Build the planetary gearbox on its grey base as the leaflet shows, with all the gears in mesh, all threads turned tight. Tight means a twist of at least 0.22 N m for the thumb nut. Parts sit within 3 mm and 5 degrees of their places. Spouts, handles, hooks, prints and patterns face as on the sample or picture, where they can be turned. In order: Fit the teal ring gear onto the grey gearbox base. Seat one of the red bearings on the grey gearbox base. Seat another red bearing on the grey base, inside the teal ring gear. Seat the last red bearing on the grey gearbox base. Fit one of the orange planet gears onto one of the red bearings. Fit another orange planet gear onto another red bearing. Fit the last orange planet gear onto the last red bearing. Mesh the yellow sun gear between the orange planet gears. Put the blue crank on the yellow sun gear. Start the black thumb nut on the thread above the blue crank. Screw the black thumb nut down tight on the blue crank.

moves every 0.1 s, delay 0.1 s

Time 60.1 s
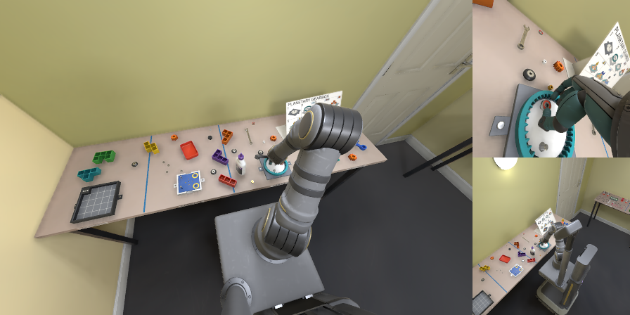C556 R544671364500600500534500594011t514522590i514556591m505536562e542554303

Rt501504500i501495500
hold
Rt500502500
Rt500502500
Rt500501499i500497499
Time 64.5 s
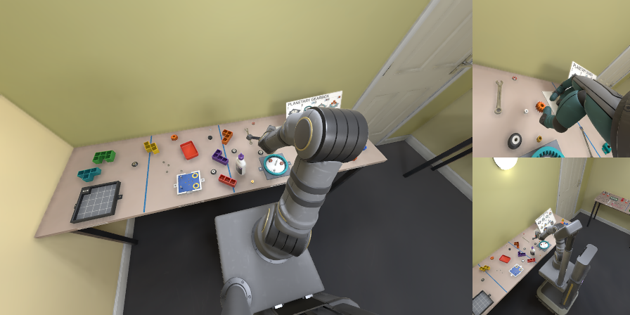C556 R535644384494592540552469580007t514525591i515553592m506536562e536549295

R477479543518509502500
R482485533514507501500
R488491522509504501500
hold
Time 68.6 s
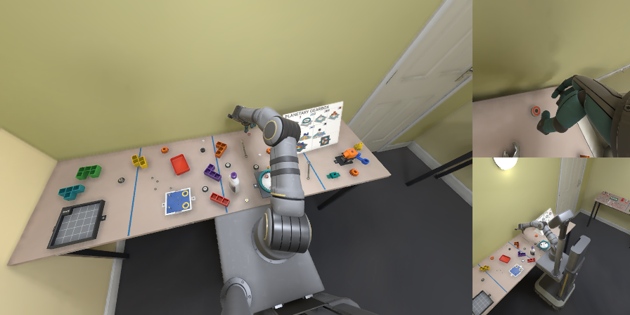C556 R519668415500600500570500572019t513517591i514561592m506536562e532586330

R500503500
R500509499
R500517499
R500522498
R500523499
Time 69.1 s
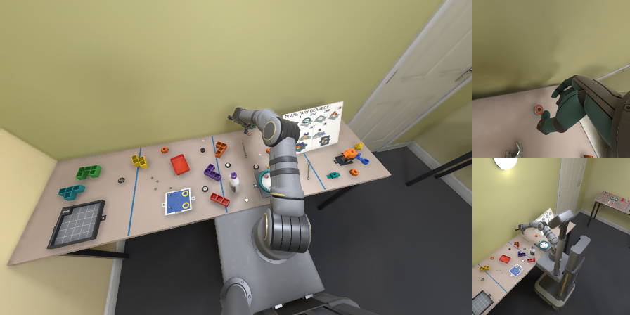C556 R519671415500600500570500572019t513517591i514561592m506536562e531587331

R500520499
R500516499
R500512499
R500507500
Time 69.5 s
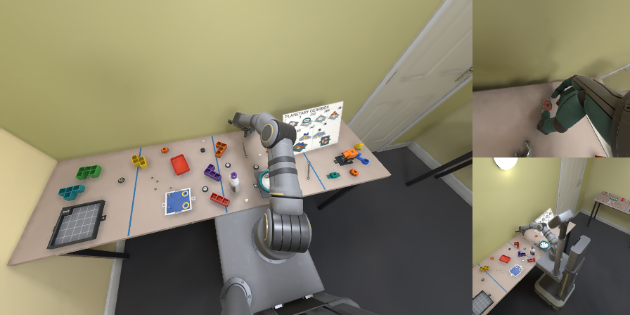C556 R519677415500600500570500572019t513517591i514561592m506536562e531591332

hold
R501501500
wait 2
Rt500503500i500497500
Rt501505500i501495500
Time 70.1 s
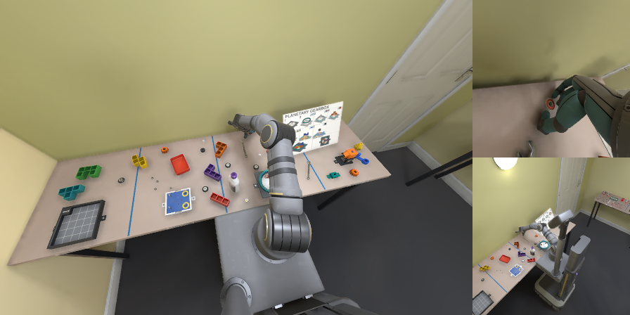C556 R519679415500600500570500572018t513517591i514561591m506536562e530592332

hold
R500500500i501495501
Rt500502500i500496501
Ri500495500
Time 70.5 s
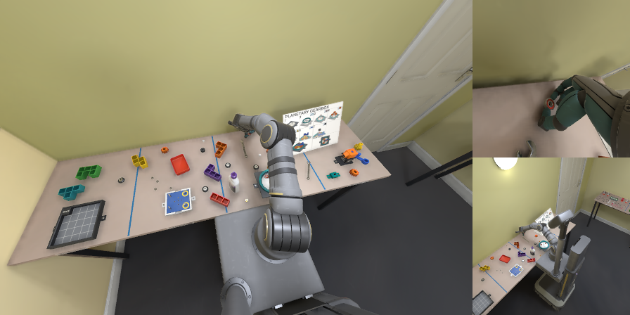C556 R519679415500600500570500572011t514522591i515555592m506536562e530592332

Rt500501500i500497500
Rt500500499i500498499
Rt501503498i501497498m500500498
Rt501505498i501496498m500500497
Ri501495498
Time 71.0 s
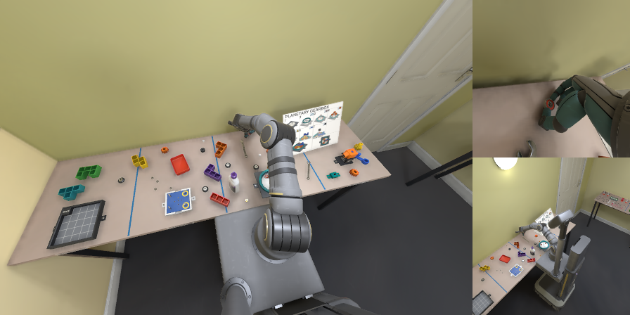C556 R519679415500600500570500572009t515523590i515552591m506536560e530592332

Rt500505498m500500497
Ri501494498
Rm500500497
hold
hold
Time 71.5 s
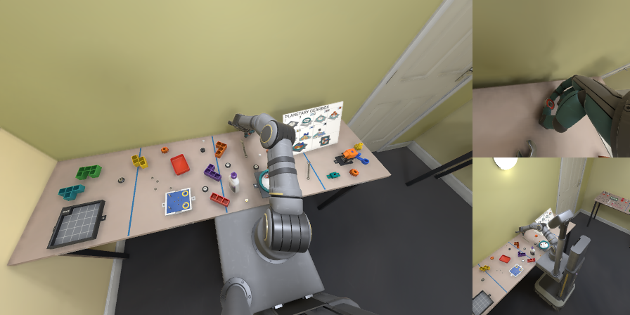C556 R519679415500600500570500572008t515524590i515553592m506537556e530592332

R500498497m500500498
R501495494500498500500
R501490488500496500500
R501486483500493500500m500501498
R501482478500488500500
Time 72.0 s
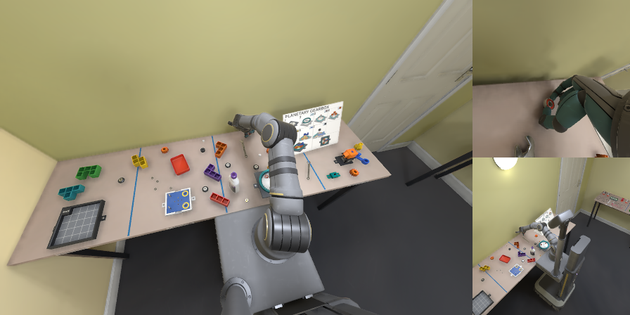C556 R519678413500600500568500573008t515524590i515553592m506537554e531589331

R502480473500483500500
R503479468499479500500
R503479465499476500500
R503479464499475500500
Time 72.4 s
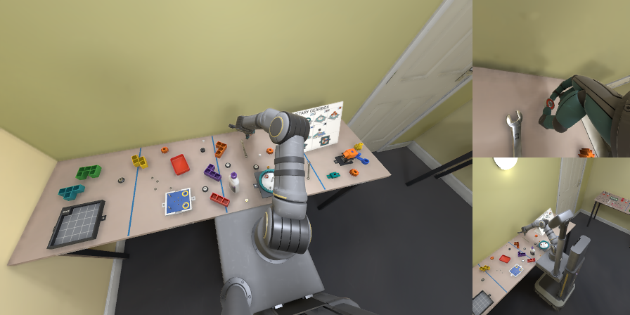C556 R519671404500600500553499585008t515524590i515553592m506538553e537574324

R504480463499474500500
R504481463499474500500
R505483462499474500500
R505484462500475501500
